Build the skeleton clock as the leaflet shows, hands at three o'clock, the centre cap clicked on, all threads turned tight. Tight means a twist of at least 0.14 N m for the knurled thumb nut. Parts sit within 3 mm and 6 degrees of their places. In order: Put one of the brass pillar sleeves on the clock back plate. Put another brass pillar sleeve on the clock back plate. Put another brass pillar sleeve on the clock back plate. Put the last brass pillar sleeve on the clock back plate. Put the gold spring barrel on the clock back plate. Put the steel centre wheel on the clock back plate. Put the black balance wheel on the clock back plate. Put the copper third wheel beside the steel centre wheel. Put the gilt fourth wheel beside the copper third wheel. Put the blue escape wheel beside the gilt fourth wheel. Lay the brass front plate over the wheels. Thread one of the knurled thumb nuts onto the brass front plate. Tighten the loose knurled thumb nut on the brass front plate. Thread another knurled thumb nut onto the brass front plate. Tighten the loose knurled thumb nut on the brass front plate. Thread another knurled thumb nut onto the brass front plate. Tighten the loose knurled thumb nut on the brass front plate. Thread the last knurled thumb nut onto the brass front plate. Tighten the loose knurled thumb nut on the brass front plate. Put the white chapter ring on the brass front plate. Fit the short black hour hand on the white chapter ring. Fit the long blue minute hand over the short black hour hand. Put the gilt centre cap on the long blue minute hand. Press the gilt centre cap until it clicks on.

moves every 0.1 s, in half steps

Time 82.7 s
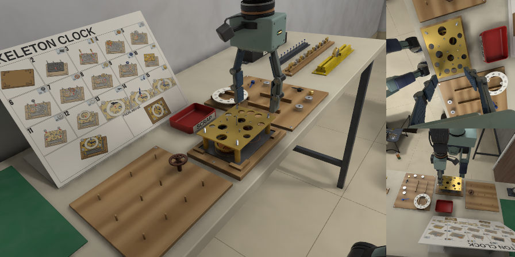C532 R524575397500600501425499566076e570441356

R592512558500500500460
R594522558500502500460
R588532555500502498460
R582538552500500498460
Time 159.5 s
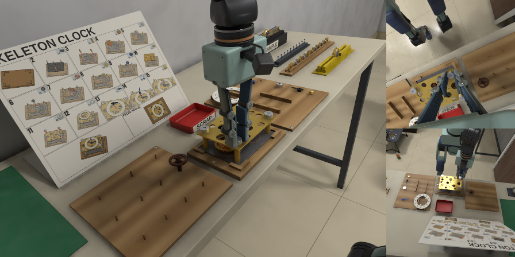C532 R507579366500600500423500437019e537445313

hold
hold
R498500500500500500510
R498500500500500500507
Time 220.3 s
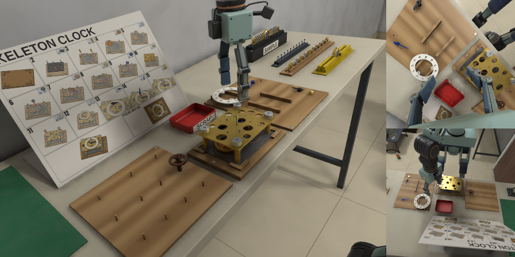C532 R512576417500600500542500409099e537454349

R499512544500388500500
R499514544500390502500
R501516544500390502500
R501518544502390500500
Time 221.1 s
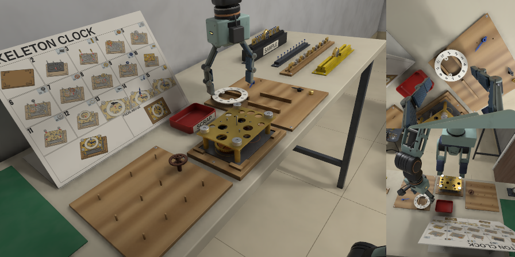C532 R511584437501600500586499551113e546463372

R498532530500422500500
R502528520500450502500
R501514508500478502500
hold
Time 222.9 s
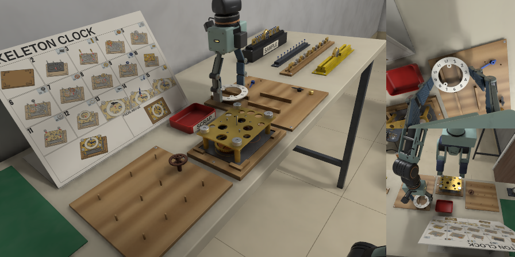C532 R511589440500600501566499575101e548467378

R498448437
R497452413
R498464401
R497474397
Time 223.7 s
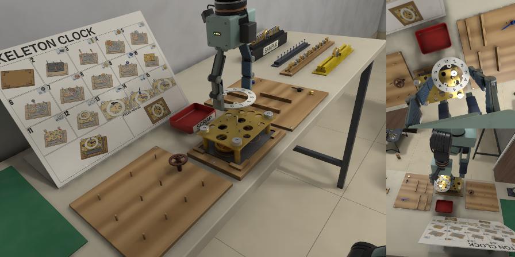C532 R510574399500600502566499575101e554444351

R496504405
R498522437
R499534474498502500500
R499526494
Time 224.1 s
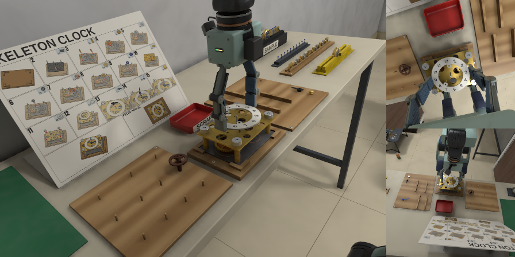C532 R509578385500600501566499575101e553442346

R500508500
hold
hold
R500502500
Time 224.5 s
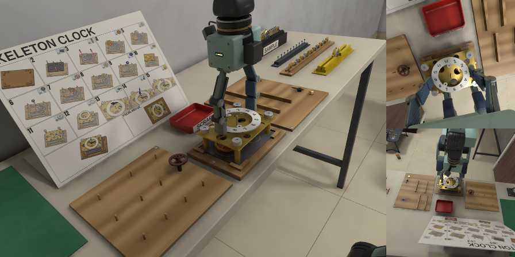C532 R509579385500600501566500575101e552443346

R500506500
R500508500
R500510502
R502508500
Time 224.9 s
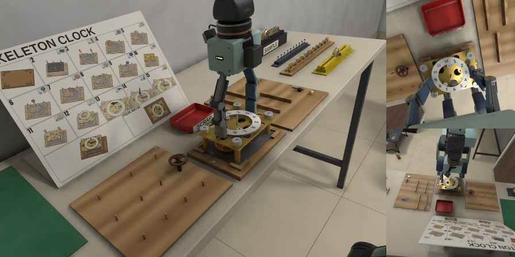C532 R509581385500600501566500575101e552443347

R500506500
hold
hold
R500502500500498500510
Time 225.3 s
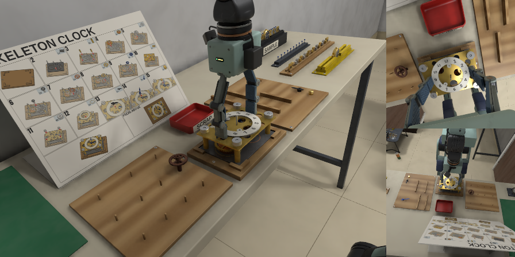C532 R509582385500600501566500575101e551444347

R500502500500498500509
hold
hold
R500496500
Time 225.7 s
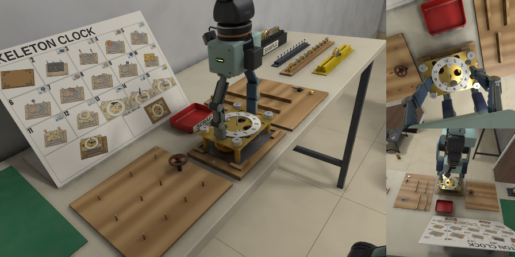C532 R509582385500600501566500575110e551444347

R500486500
R502472502500500500460
R511450511500500500460
R523434527500500500460
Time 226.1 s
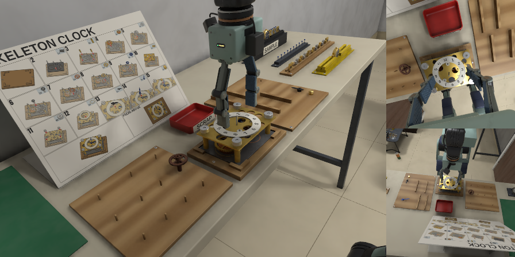C532 R511573387500600501566500575087e555441345

R544444550500500500460
R564464568500502498460
R573486579500502498460
R575502582500500500471
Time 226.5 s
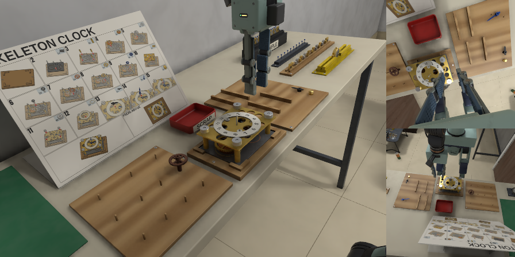C532 R525567402500600501566499575029e563439346

R577516580
R575522580500502500500
R571526577
R573530577
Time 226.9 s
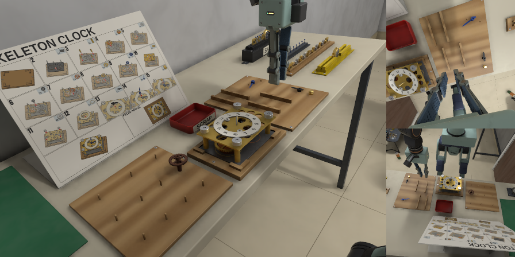C532 R541572419500600500567500574022e566443357

R573536577502502498500
R571540577
R566542573502502500500
R564546568
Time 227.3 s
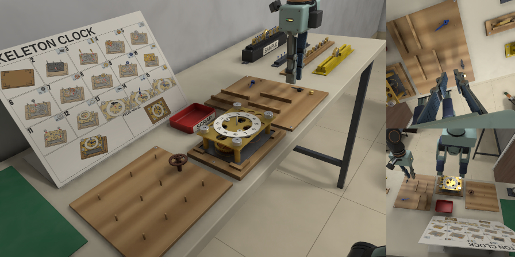C532 R557581436500600500568500573022e569451370

R550544552
R530538532
R512520516
R503506504
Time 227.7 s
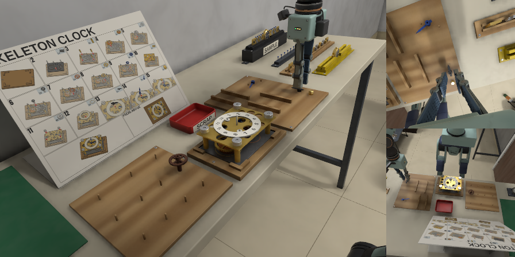C532 R563587443500600501568499573022e572457379

hold
hold
R498516500500502500500
R498530500498502500486
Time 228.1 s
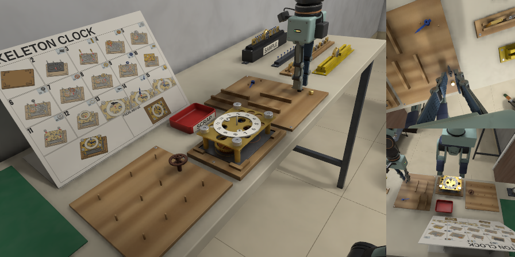C532 R563589442500600501568499573022e572458379

R498524500
hold
hold
R500496500
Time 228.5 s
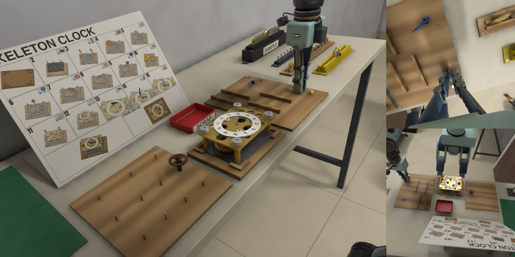C532 R563592442500600500569500573011e571460381

R500484500500500500497
R497470496500504500497
R477460475502520500497
R455458452500536500497
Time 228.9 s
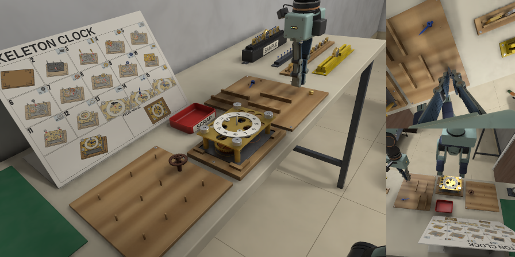C532 R561586440500600501573499568010e570455376

R441462438500546500497
R436468432500554500497
R434474427500556500497
R432476427498556500497
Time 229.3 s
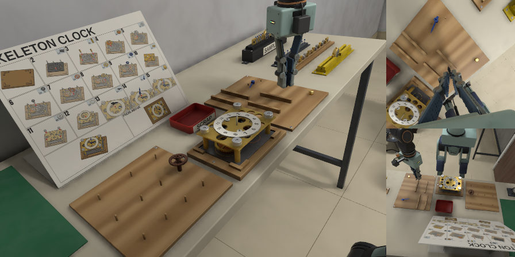C532 R545578423500600502595500530010e562447363

R432478427498556500497e459480441
R434480429498556500497
R432482427500556500497
R432482427500556500497
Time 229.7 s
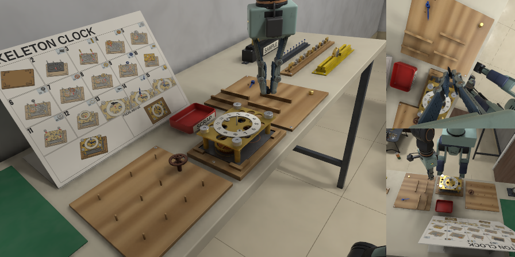C532 R530574407500600502599500488010e555443349

R432484427498556500497
R430486427498558500497
R434490427500556500500
R436494430500554502500
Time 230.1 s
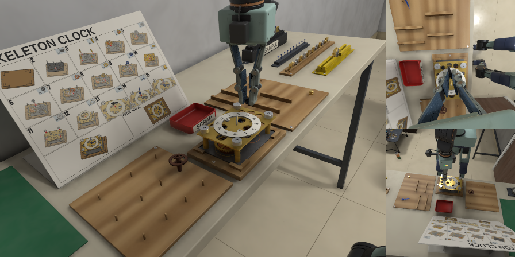C532 R517571393501600501588500452010e550441337

R452504448500540502500
R470512468498526500500
R486510484498514500500
R497504496
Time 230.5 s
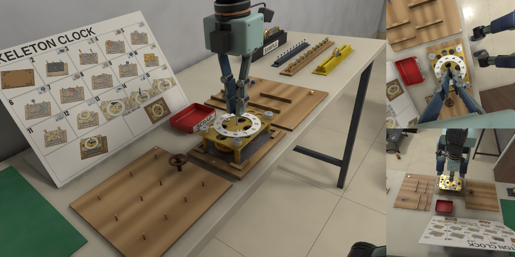C532 R509572384501600501575500434010e547441333

R500500500500502502500
hold
R500500500500500500497
R500504500
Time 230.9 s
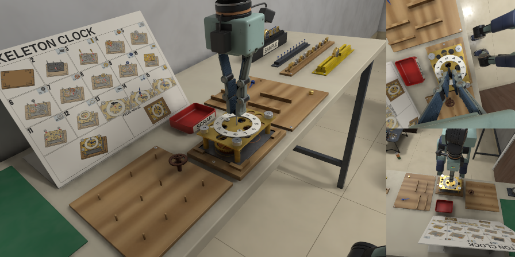C532 R509572384500600501575500433010e547441333

R500506500500498500500
R500508500
R502510500
R502512500
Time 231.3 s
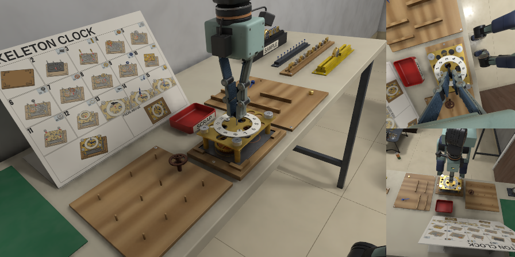C532 R509574384500600501575500434010e546442334

R500514500
R500516500
R500516500
R500516500
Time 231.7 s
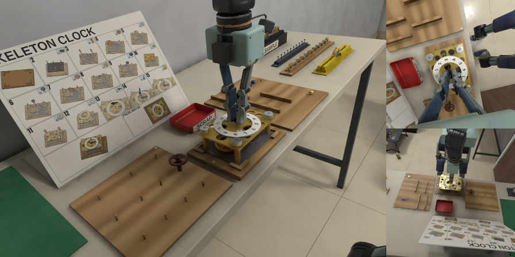C532 R509577384500600501575500434010e544443335

R500514500
R500510500
R500502500500500500497
R500500500
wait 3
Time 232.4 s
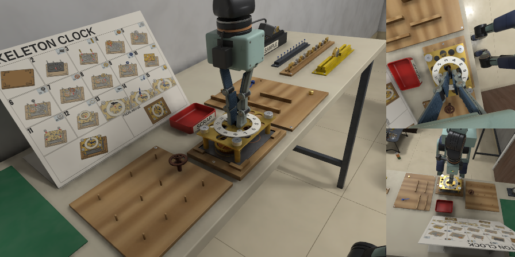C532 R509579384500600501575500434010e543444336

R500500500500500500510
R500500500500500500507
hold
hold
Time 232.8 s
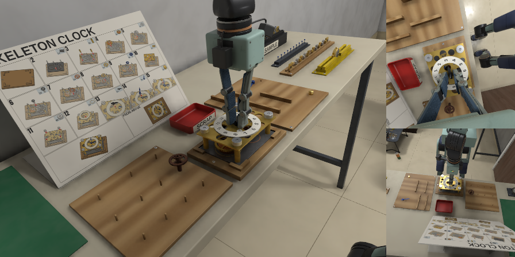C532 R509579384500600501575500434018e543444336

R500494500
R500482500
R503466512500482500504
R508452533500454500500
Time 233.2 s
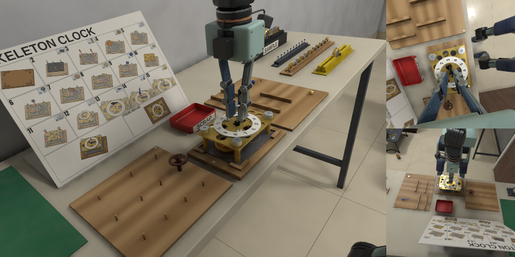C532 R510574386500600501582500442021e546443335

R517456559500428500500
R523474579500404500500
R525490590500390500500
R527502592500386500500
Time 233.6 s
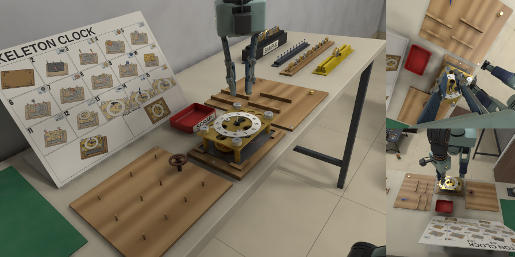C532 R515569404500600501599500511022e551443344

R525508592500386500500
R527512592500386498500
R525516590500388500500
R525518590500386500500
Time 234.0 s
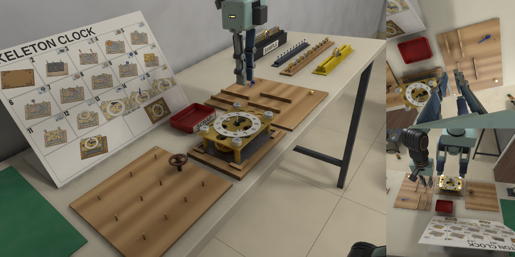C532 R520571421501600500564500576022e554449360

R527522590502386500500
R525524592502384500500
R525526592500384500500
R525528590500386500500
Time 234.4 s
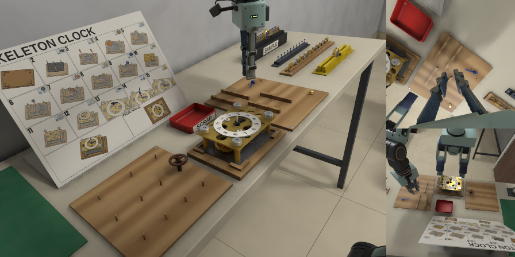C532 R525576442501600500484500599022e561459377

R527532590502386502500
R525536590502388502500
R521538577502402500500
R513538556502430500500
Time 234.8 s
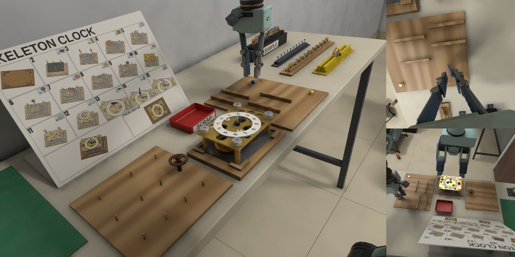C532 R531585462501600500414501551022e568474391

R506526531502460500500
hold
hold
R500500498500500500500
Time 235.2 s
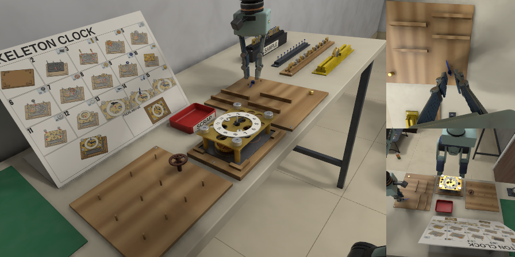C532 R532587465501600501408500540022e569479394

R500500500
hold
hold
hold
R502516500
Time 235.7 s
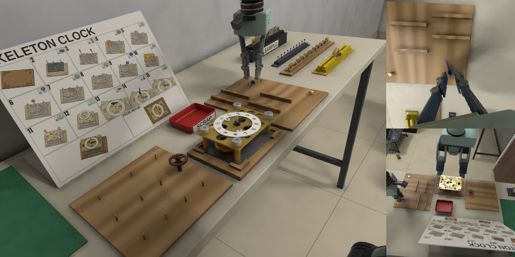C532 R532587465501600501408501540022e569479394

R502530498502500500486
R500524498
hold
R500500500
